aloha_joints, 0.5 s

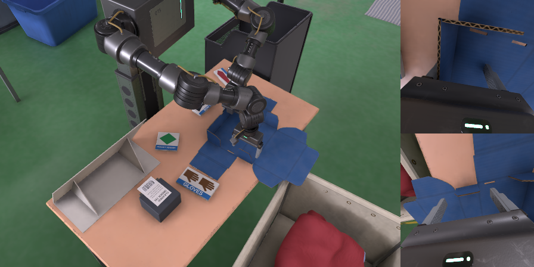R joints 85 8 -112 61 -67 7 55, 607 -137 88, 0 0 -100, -100 -1 0, 100. L joints 81 -1 -123 88 -57 -9 90, 449 35 14, 2 0 -100, 100 1 2, 80. Torso joints 816. Base. Camera 935 -927 1252, -36 51 -78, 82 57 -1
[1.418, -0.013, -2.145, 1.542, -0.996, -0.157, 1.567, 0.73, 1.485, 0.139, -1.961, 1.059, -1.176, 0.122, 0.955, 0.91, 0.816, 0.000, 0.000, 0.000]

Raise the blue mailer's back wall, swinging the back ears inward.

[1.398, -0.018, -2.153, 1.485, -0.984, -0.110, 1.524, 0.73, 1.464, 0.124, -1.973, 1.015, -1.159, 0.125, 0.934, 0.91, 0.815, 0.000, 0.000, 0.000]
